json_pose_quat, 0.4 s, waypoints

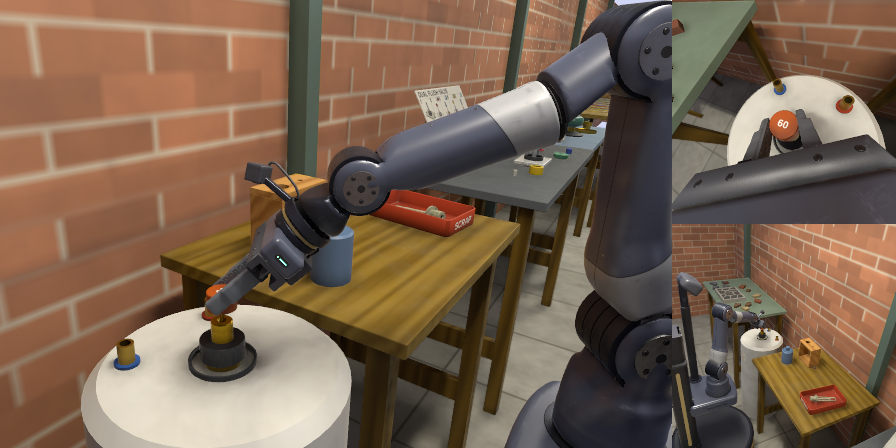R 498 325 98, 59 43 -69, 59 -80 0, 36. Base. Camera 76 725 402, 51 -79 -34, -83 -55 5
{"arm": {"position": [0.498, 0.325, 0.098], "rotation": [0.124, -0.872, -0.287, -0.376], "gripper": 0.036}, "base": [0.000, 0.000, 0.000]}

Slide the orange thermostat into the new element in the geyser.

{"arm": {"position": [0.498, 0.325, 0.070], "rotation": [0.121, -0.875, -0.288, -0.368], "gripper": 0.000}}
